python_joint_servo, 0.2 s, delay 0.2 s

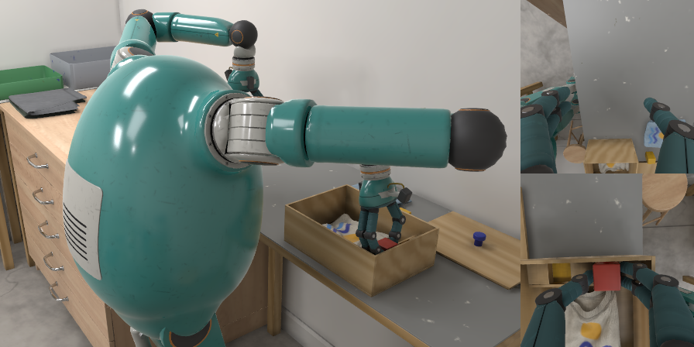R joints 79 77 -83 137 77 -89 -102, 304 -290 86, 2 -26 -97, -100 -1 -2, 31, tips 0 -24 146, 12 24 146, -12 23 146. L joints 80 84 -61 129 -79 89 59, 340 263 197, 0 1 -100, 100 -8 0, 105, tips 0 62 146, 12 -60 147, -12 -61 147. Torso joints 487. Base. Camera -504 -937 677, 55 73 -40, 80 -60 1
right.servo_j([1.371, 1.348, -1.446, 2.391, 1.344, -1.546, -1.782])
right.gripper.move(0.031)
right.move_thumb(0.000, -0.024, 0.146)
right.move_index(0.012, 0.024, 0.146)
right.move_middle(-0.012, 0.023, 0.146)
left.servo_j([1.397, 1.469, -1.072, 2.249, -1.380, 1.560, 1.029])
left.gripper.move(0.105)
left.move_thumb(0.000, 0.062, 0.146)
left.move_index(0.012, -0.060, 0.147)
left.move_middle(-0.012, -0.061, 0.147)
torso.move(0.487)
base.move(0.000, 0.000, 0.000)

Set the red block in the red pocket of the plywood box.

right.servo_j([1.356, 1.339, -1.455, 2.385, 1.323, -1.538, -1.779])
right.gripper.move(0.016)
right.move_thumb(0.000, -0.018, 0.144)
right.move_index(0.012, 0.020, 0.145)
right.move_middle(-0.012, 0.018, 0.145)
left.servo_j([1.397, 1.468, -1.072, 2.248, -1.380, 1.560, 1.029])
left.gripper.move(0.106)
left.move_index(0.012, -0.061, 0.147)
left.move_middle(-0.012, -0.060, 0.147)
